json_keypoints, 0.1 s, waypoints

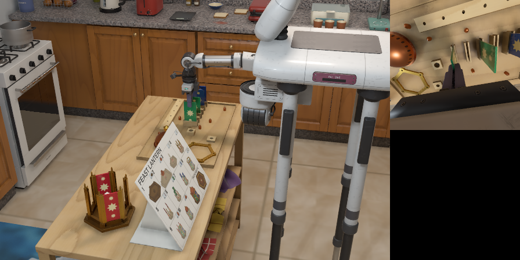R 603 -364 129, 0 0 -100, 0 -100 0, 3. Base. Camera 53 1685 1181, 22 -84 -49, -97 -24 -2
{"arm": {"points": [602.9, -364.2, 249.0, 602.8, -353.1, 128.9, 602.9, -375.8, 129.0]}, "base": [0.0, 0.0, 0.000]}

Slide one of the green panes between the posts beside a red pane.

{"arm": {"points": [605.8, -333.8, 319.0, 605.3, -323.0, 199.0, 605.4, -343.0, 198.9]}, "base": [0.0, 0.1, 0.000]}
